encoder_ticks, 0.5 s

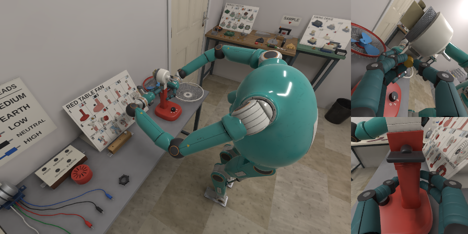R joints 95 43 -101 67 19 46 150, 575 41 111, 0 97 -26, 100 0 -1, 33, tips 0 -25 145, 12 25 146, -12 25 146. L joints 56 35 -8 72 -60 79 -124, 572 96 213, 1 -100 -6, -77 -5 64, 9, tips 0 15 146, 12 -12 146, -12 -12 147. Torso joints 433. Base. Camera 88 746 796, 34 -61 -71, -86 -51 2
3130,2533,895,2806,2259,2568,3752,33,0,-25,145,12,25,146,-12,25,146,2688,2445,1962,2867,1363,2942,641,9,0,15,146,12,-12,146,-12,-12,147,433,0,0,2048

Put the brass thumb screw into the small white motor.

3130,2534,895,2805,2259,2569,3753,18,0,-4,137,12,9,141,-12,8,141,2682,2443,1944,2852,1409,2926,813,18,0,20,146,12,-17,146,-12,-17,147,433,0,0,2048
